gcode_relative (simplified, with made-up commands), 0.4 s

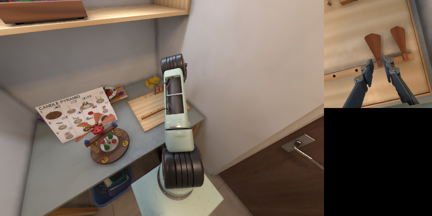R 572 -383 85, 26 0 -97, -1 -100 0, 26. Base. Camera -14 93 788, 57 -35 -74, -53 -85 0

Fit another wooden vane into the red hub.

G91 G1 X1.0 Y-0.3 Z-21.9 A0.4 B-0.2 C-0.5 S22.3
